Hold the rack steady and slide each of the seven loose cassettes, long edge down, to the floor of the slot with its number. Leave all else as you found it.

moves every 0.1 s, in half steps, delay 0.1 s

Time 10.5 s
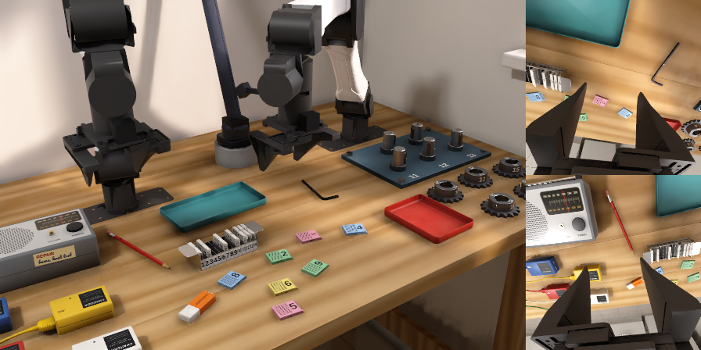C526 R439600451501600500585499553075 L506613490499600501585501552075

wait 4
R526508505499496497469 L499486482483500518497
R557518511498490495500 L501470470464498536496
R596534520499478493500 L510450469443496557497
R632548530500468491500 L523420473426494576500
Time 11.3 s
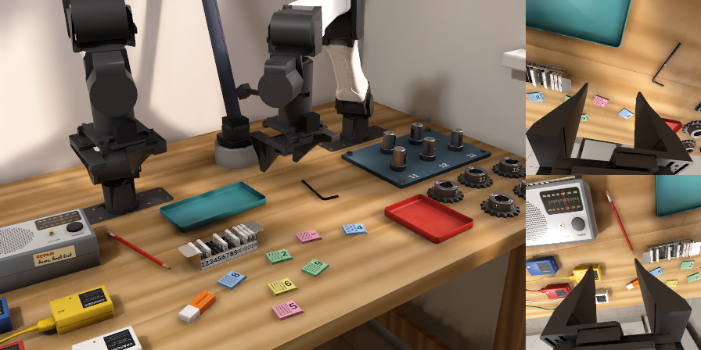C526 R442600452502600500584499555044 L507615490496600499585504553069

R649556535500462491500 L533394480413492585497
R660556536501460489500 L536384488408492590500
R665550529497458488500 L535388496411494589497
R669542525495456487500 L534398502416496587500
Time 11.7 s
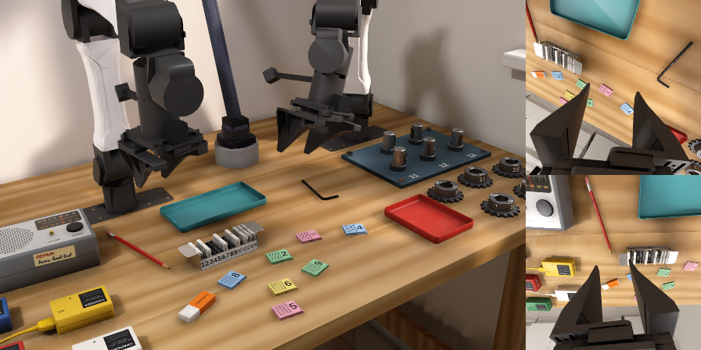C526 R457605456504600500572497569044 L514607491472592474575538553066

R669538525493456486500 L538406509420496584497
R669534525493454486500 L542412510422496579500
R671528521494452484500 L541430506430492567497
R667530524494448484500 L536454499441490552500
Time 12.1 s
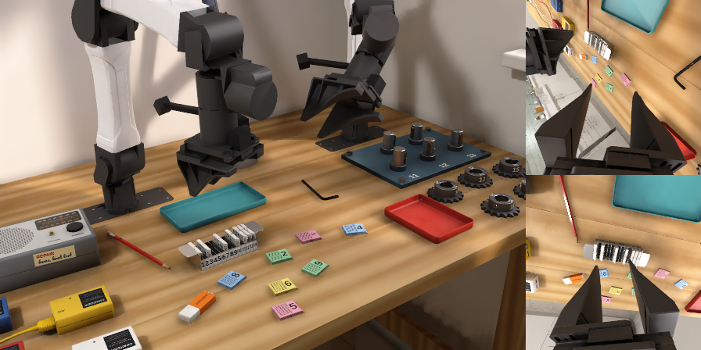C526 R480611461506600501553496585044 L523598494447563443550578539057

R662534526497446488500 L515492496460496539497
R657538528496444489500 L495528496481500527500
R657540528498444490500 L486544496494502517497
R655542527497444492500 L485546495503502508500
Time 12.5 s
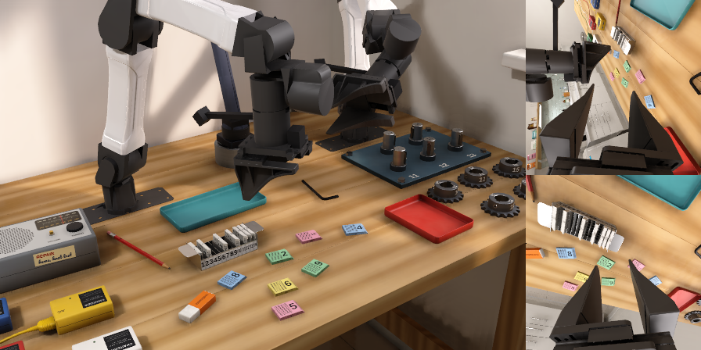C526 R500616465510600501532496595044 L526598495441544432535590527051

R650544529498444495500 L487540494505500502497
R642548530500444496500 L488528497505502502500
R636548534499444497500 L490516498502502501497
R627548536500446500500 L494514499
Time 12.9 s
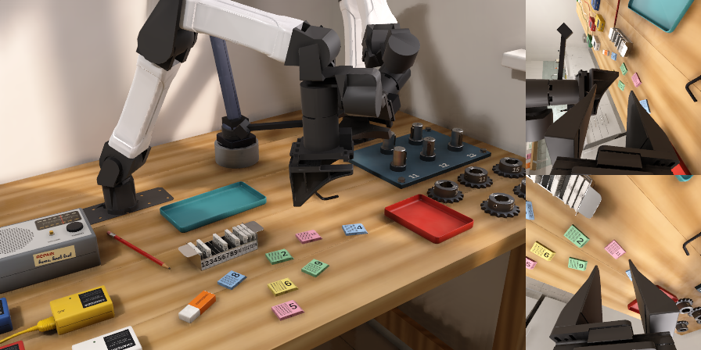C526 R519621469513599501510497599044 L525603495440543433533590528045

R607550536502454501500 L496512500502500501497
R587554531502462501500
R556562526 L497512503504500500497
R531568519503484503500
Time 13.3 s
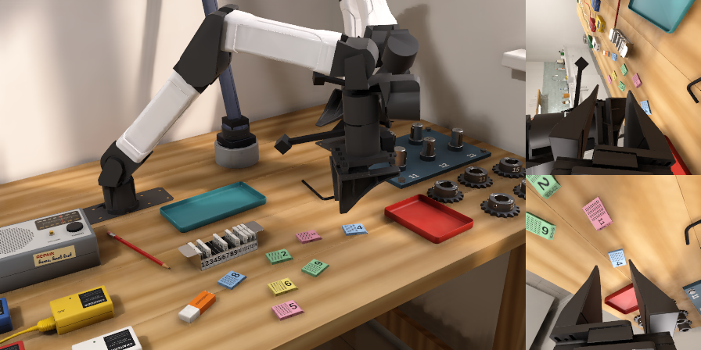C526 R534626472515599502493499600044 L525603494440543433533590528042

R515558511 L497514503504500500497
R510544507
R507534508502496501500 L497514503504500500497
hold
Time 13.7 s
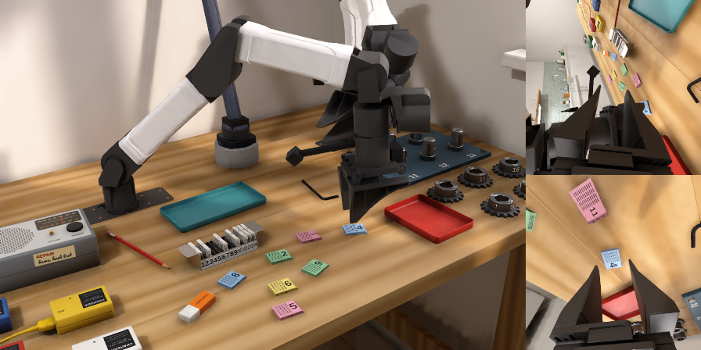C526 R538631474514599503487499599044 L525603494440543433533590528036

L497512503504500500497
hold
L497512503504500500497
hold
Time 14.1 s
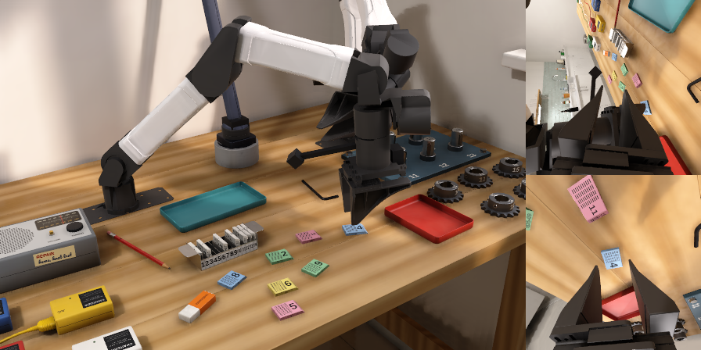C526 R538632474515599503487499599044 L525603494440543433533590528030

R501528507 L497512503504500500497
R506536507504494502500
R508546502
R509558495504496500500
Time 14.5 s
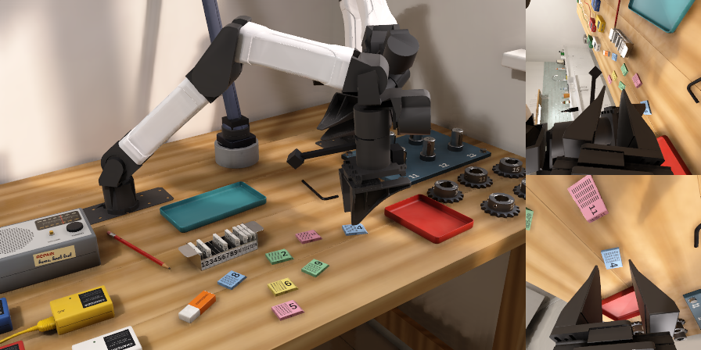C526 R538632474515599503487499599044 L525603494440543433533590528024

R504564491
R500564491
R497558497503498503500
R495548496503498503500
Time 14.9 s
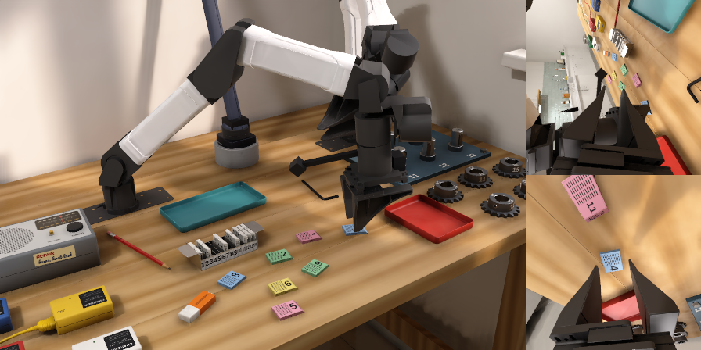C526 R539636473515599504487498599044 L525603494440543433533590528024

hold
hold
R495532498503500503481
hold
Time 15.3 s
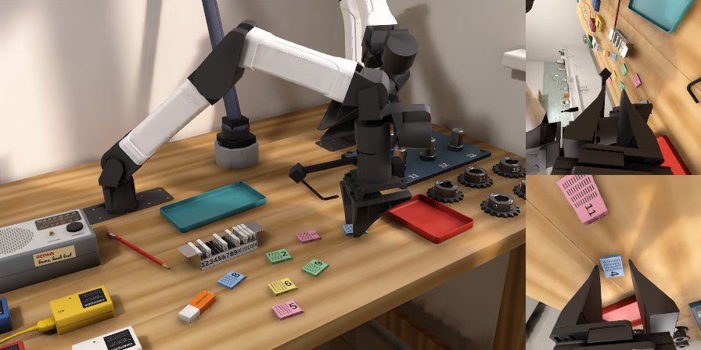C526 R539638473515599504486498599044 L524603494440543433533590528024

R494532499505500504500
hold
R493528501
R495506502503500503496
R497474503503500499500
R494456504
R489442504504500502500 L496514500
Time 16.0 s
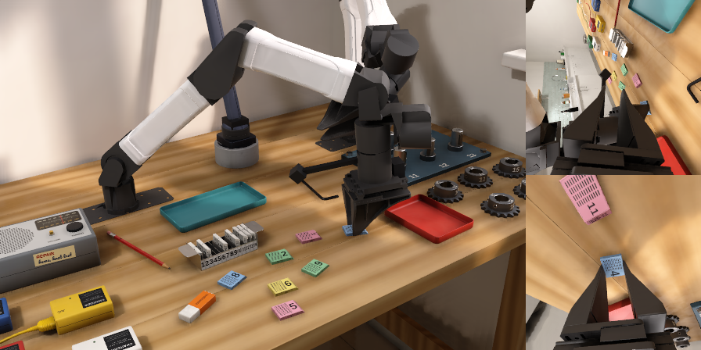C526 R539638472515599503487499599027 L524603494440543433533590528024

R490418502503504497500 L491518491502498501500
R495396496502510490500 L486526478500494500500
R473406488503524488500 L473538463497494501500
R437424475504540486500 L462548449496492500500
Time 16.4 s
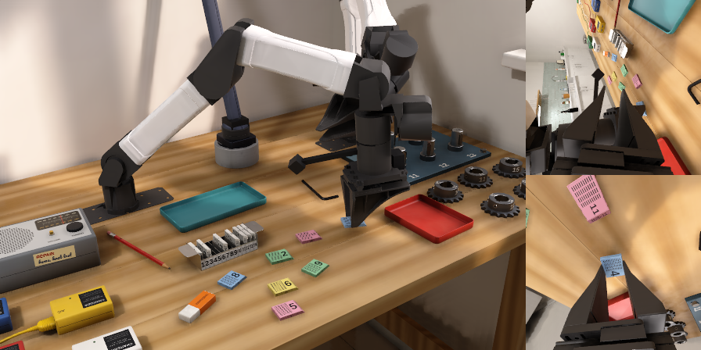C526 R538632473515599504488498599027 L523604493439543433533590528024

R397440461507552485500 L450550437493492501500
R360462451508562488500 L441542427490492502500
R347480445507564490500 L437538425488492501500
R350490444507564490500 L436536424
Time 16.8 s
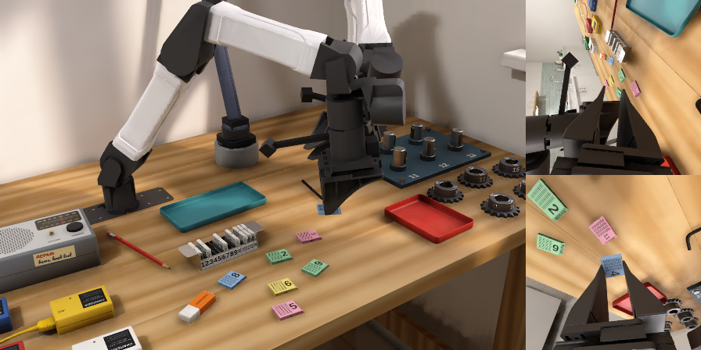C526 R521625467517599502509496599027 L516612487439543433533590528024

R355494447505562489500 L437538423
R359496448505560489500 L438538419
R358496450505558489500 L438538419488494503500
R355496451504558491500 L437540423
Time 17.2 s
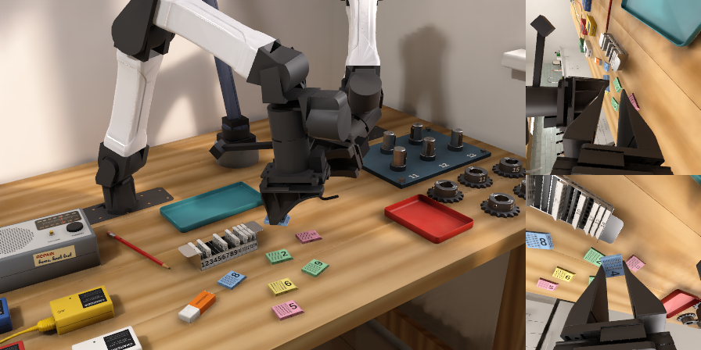C526 R501625460517599500532494594027 L508619481440543433533590529024

R351496451504554491500 L439542430492496503500
R349496451504550491500 L442540440
R354498458503548493500 L450532451495498502500
R367500468506542496500 L462522463
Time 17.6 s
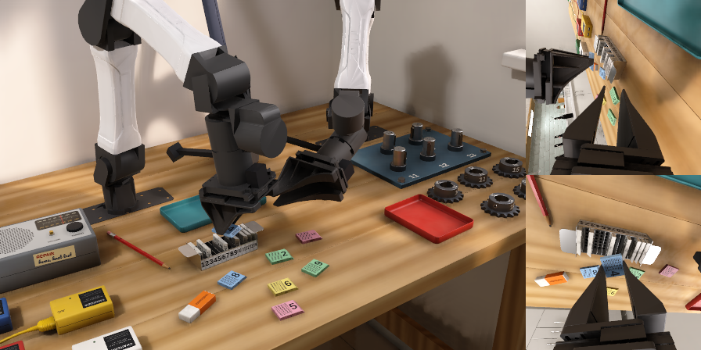C526 R477625452518598497559492581027 L500627474440543433533590528024

R400504474502532495500 L474512470496498500500
R439508479499520493500
R468516488500510496500 L489498482
R487522494503502497500
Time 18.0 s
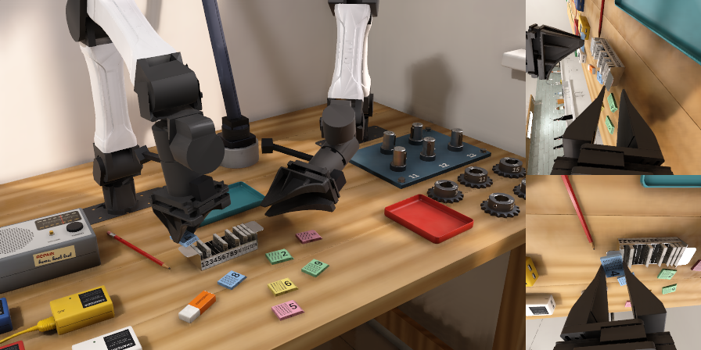C526 R464626448517598496571491570027 L497629472440543433533590528024

R499520497
R503518499503498497500
hold
hold
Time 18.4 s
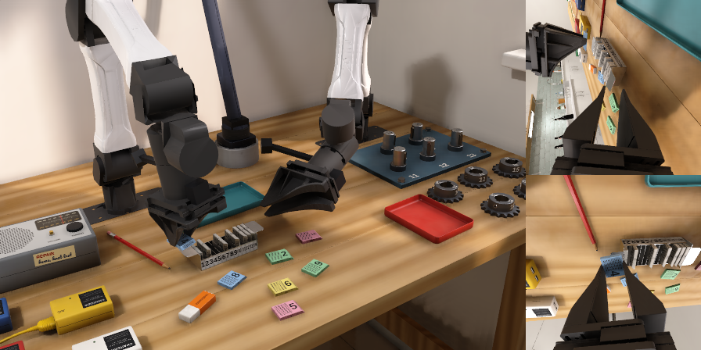C526 R464627447518598495571490570027 L497629471440543432533590527024

L487502481
L481504474497498503500
L476510467
L472514461496496505500
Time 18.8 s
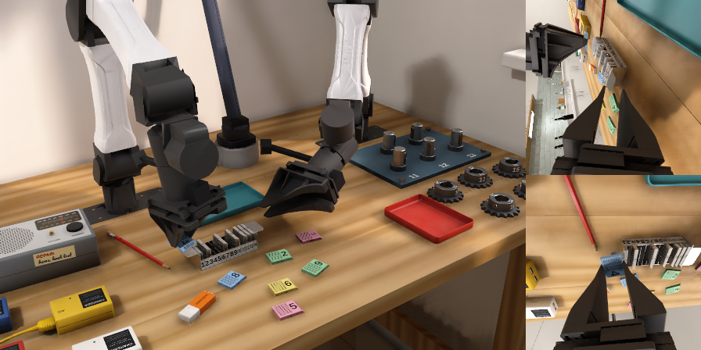C526 R465627447518598495571490570027 L497629471440542432533590527024

L471518463
L473520463498496504500
L476516467
L477510468
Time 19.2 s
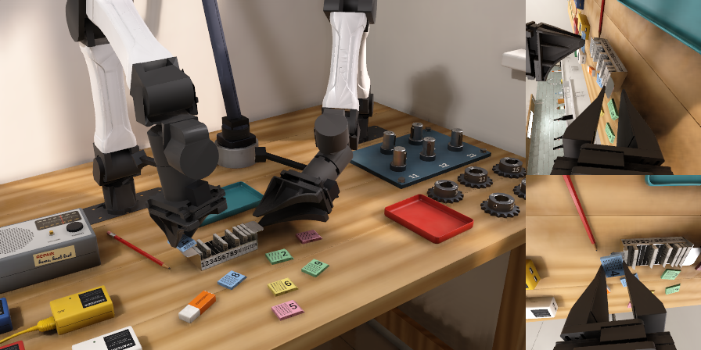C526 R465627447518598495571490570027 L493632467440542432532591528024

L479506473497498501500
L483504479497500501497
L488510488500500500500
L495522498503498497497
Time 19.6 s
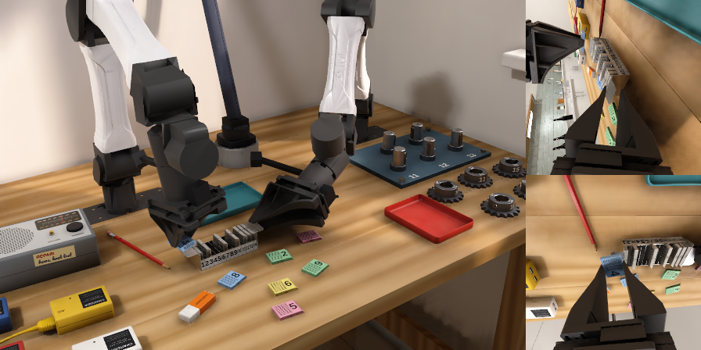C526 R465627447518598495571490570027 L492633465440541432532591527021

L501538507510498493500
L505552513515498491497
L506564520518498489500
L508572526523498488497
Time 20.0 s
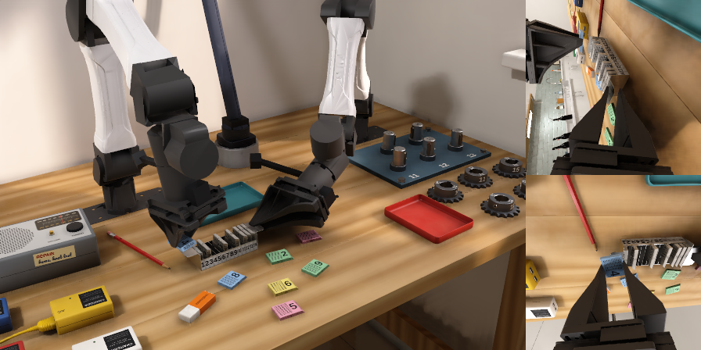C526 R464627447518598495571490570027 L492634465440542432532590528015

L507574527
L509576528524498487497
hold
L509578528526498487497
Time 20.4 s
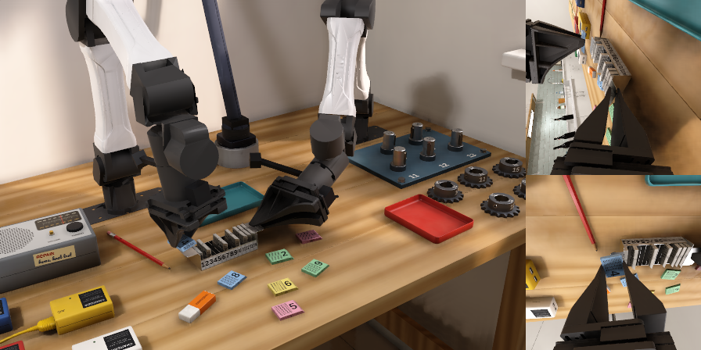C526 R464627447518598495571490570027 L492633464440541432532591527009

hold
L510582531526498486500
hold
R499512502
R505512494503498499500
R514514484501496498500
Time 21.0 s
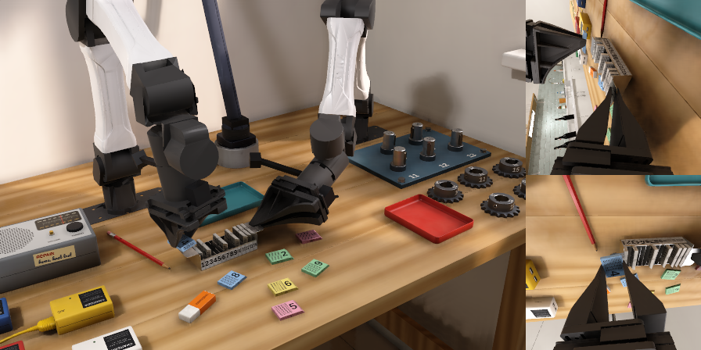C526 R464627447518598496571490570027 L492633464440541431532591527006

R515518481
R516520479503494499500
R510522487503496499500
R506522496504496500525
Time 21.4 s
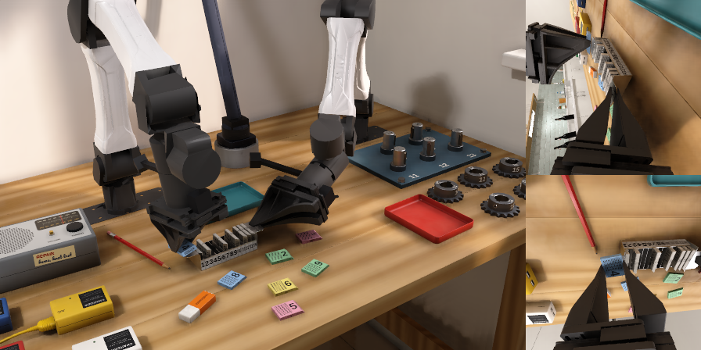C526 R465630447517599498570489570027 L492633464440541431532591527006

R504518500
hold
hold
R503510503504498495500
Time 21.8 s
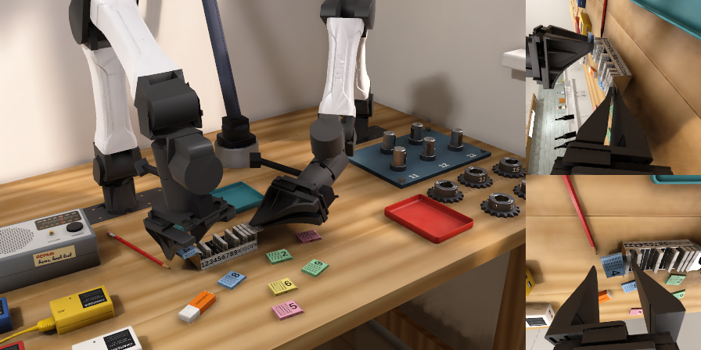C526 R465631447517599498570489571052 L492633464440541431532591527006

R505494513514496478500
R510478522524494456500
R511470518538496432500
R511462514548500410500
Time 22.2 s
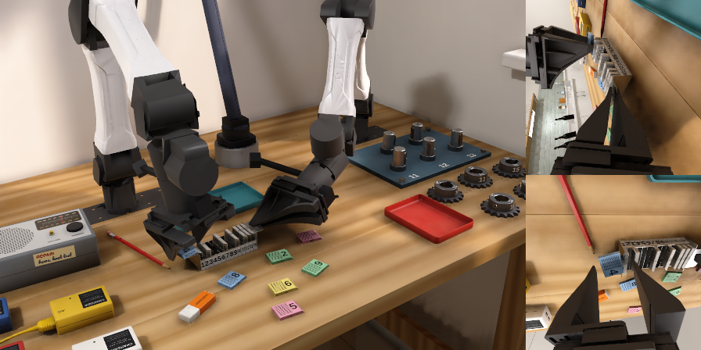C526 R465630447526597503569479569052 L492633464440541431532591527006

R510460511554504397500
R509462509555508389500
R506466505553512388500
R503468503550514391500
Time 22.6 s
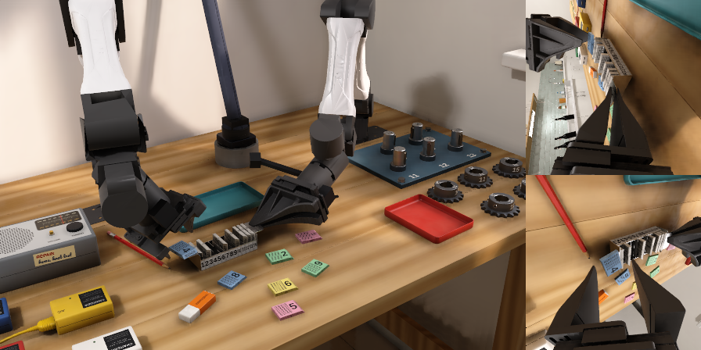C526 R462628447555581519560445558052 L492633464440541431532591527006

R499474502543516405500
R500482500538516423500
R501488498528512444500
R503492497518508464500
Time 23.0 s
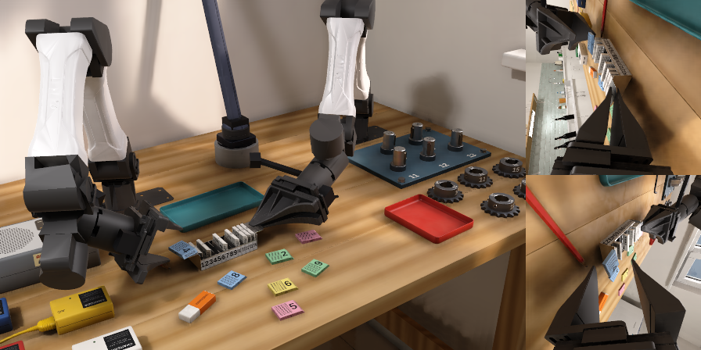C526 R460628447582550528539416538052 L492633464440541431532591527006

R509498504510504478500
R514502508506500487500
R513504510503498493500
hold
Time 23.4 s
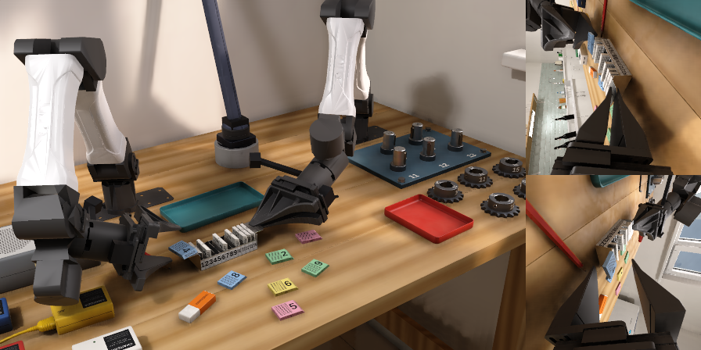C526 R461628448586541530531411533052 L491633464440541431532591527006

hold
R508494512
R507484514503502497500
R506482516
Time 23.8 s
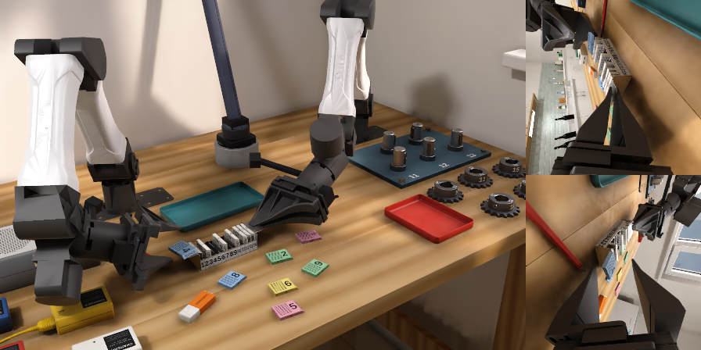C526 R461628448586541530530411533052 L491633464440541431532591527006

R505482513503502497460
R504482511502502496460
R504482506499502497460
hold
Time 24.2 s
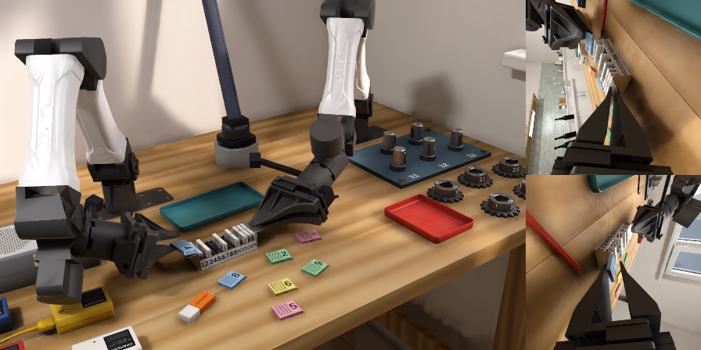C526 R461628450586540531530410532006 L491633464440541431532591527006

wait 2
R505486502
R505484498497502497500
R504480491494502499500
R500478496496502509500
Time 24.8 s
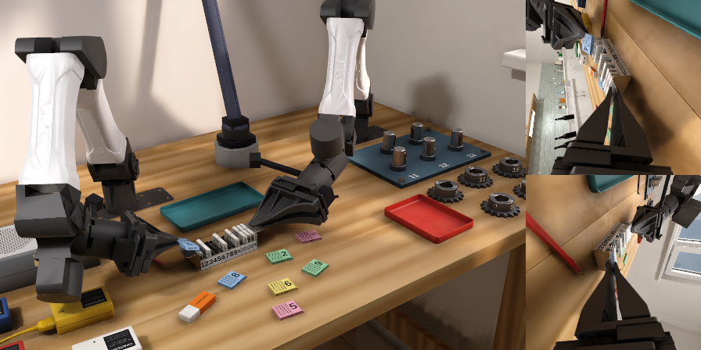C526 R461628450586540530530410532005 L491633464440541431532591527006

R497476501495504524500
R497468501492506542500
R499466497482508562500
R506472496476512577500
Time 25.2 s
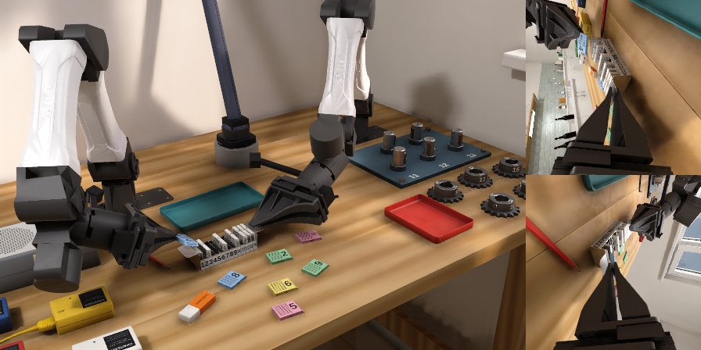C526 R461624449583549528538415535006 L491633464440541431532591527006

R512480492468518589500
R518492490461522594500
R518500490458526597500
R518500489455528598500
